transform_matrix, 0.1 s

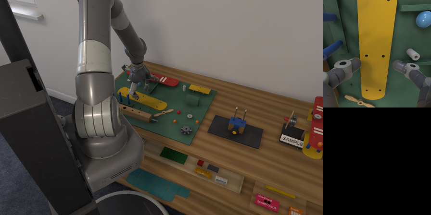R 412 415 811, 4 2 -100, 90 43 5, 61, tips 0 -43 168, 30 123 158, 0 42 170, -30 125 157. Base. Camera -50 -518 1636, 40 63 -67, 84 -55 -2
matrix: -0.431 0.901 0.043 0.412 0.902 0.430 0.025 0.415 0.004 0.049 -0.999 0.811; gripper: 0.061; thumb: 0.000 -0.043 0.168; index: 0.030 0.123 0.158; middle: 0.000 0.042 0.170; ring: -0.030 0.125 0.157
base: 0.000 0.000 0.000

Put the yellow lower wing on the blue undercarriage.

matrix: -0.432 0.902 0.013 0.411 0.902 0.431 0.007 0.415 0.001 0.014 -1.000 0.795; gripper: 0.062; thumb: 0.000 -0.043 0.169; index: 0.030 0.125 0.157; middle: 0.000 0.041 0.171
